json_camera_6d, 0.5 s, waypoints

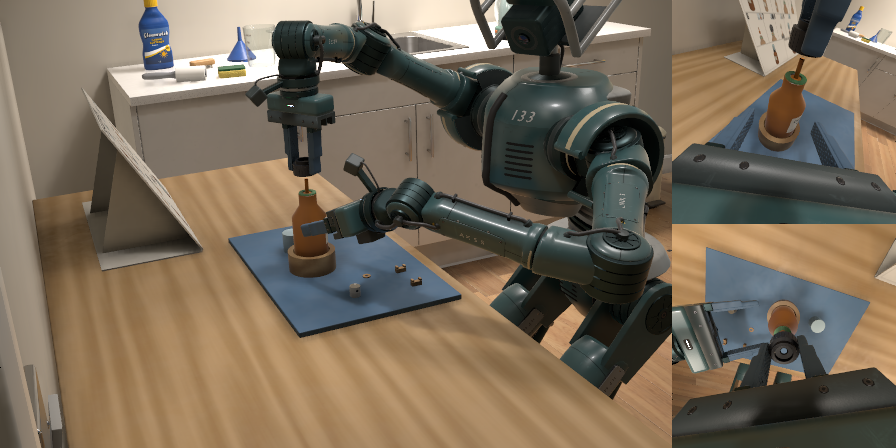R -54 -101 1401, 5 94 35, -78 -18 60, 37. L -13 -4 1392, -60 13 79, 74 -29 61, 80. Base. Camera 613, -6 -93 -36
{"right": {"position": [-0.054, -0.101, 1.401], "rotation": [-0.628, 0.304, -0.716, -0.776, -0.181, 0.604], "gripper": 0.037}, "left": {"position": [-0.013, -0.004, 1.392], "rotation": [-0.310, -0.947, -0.084, 0.737, -0.295, 0.609], "gripper": 0.080}, "base": [0.000, 0.000, 0.000]}

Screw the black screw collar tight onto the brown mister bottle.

{"right": {"position": [-0.052, -0.092, 1.402], "rotation": [-0.628, 0.303, -0.717, -0.776, -0.181, 0.604], "gripper": 0.027}, "left": {"position": [-0.020, -0.003, 1.404], "rotation": [-0.311, -0.947, -0.082, 0.736, -0.294, 0.609], "gripper": 0.080}, "base": [0.000, 0.000, 0.000]}
